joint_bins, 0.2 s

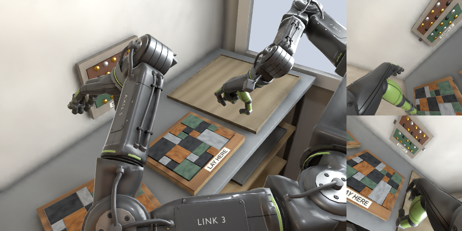R joints 102 40 -93 141 63 -95 104, 365 -110 122, 0 0 -100, 100 -7 0, 30, tips 16 15 107, 16 78 108, 6 43 75, -10 40 66, -22 39 60. L joints 95 49 -64 112 55 -104 44, 513 260 275, 14 30 -94, -99 0 -15, 96, tips 15 12 123, 21 -106 124, 4 -106 125, -13 -107 122, -28 -104 102. Torso joints 367. Base. Camera 45 570 701, 50 -60 -63, -80 -60 -5

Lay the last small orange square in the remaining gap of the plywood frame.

done
